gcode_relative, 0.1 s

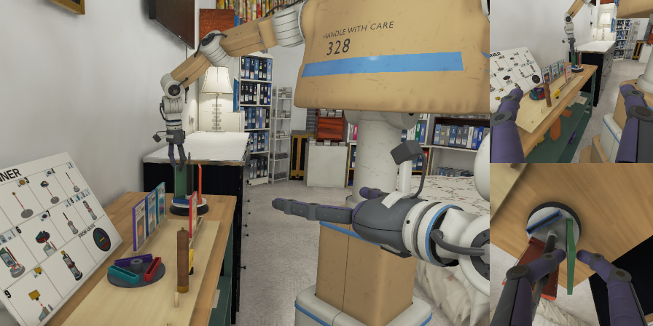R 137 -723 966, -11 -5 -99, 2 -100 5, 13, tips 0 -15 145, 0 14 146. L 381 136 1091, -26 -96 -7, -97 26 1, 126, tips 0 75 146, 0 -74 147. Base. Camera 769 410 1223, -64 -75 -18, -76 64 3

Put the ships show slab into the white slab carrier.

T1 G91 G1 X0.0 Y0.0 Z0.0 A0.0 B0.0 C0.0 S21.2
